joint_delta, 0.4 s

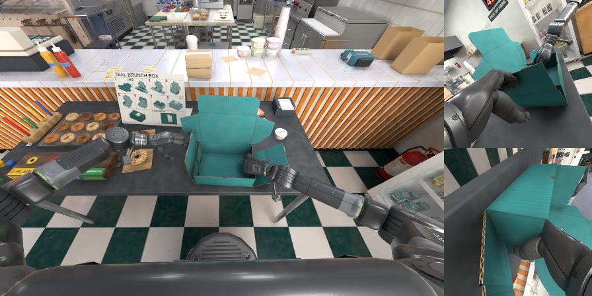R joints 27 49 -62 108 14 -26 -28, 462 -150 41, 77 -11 -63, 10 99 -5, 0, tips 16 39 125, 21 53 125, 4 52 125, -13 51 122, -27 51 109. L joints 47 57 -63 90 132 -45 -71, 457 177 141, 5 -47 -88, -34 82 -46, 70, tips 15 -4 124, 21 -89 125, 4 -90 125, -12 -89 122, -27 -90 109. Torso joints 369. Base. Head -1 51. Camera 67 0 655, 62 -1 -78, -2 -100 0

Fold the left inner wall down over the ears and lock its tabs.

R498498500492500503501500t503516494i500496499m500496498r501496499l500500500 L499348512382475400320501t500500500i500500500m500500500r500500500l500498500 B500500500 E501500
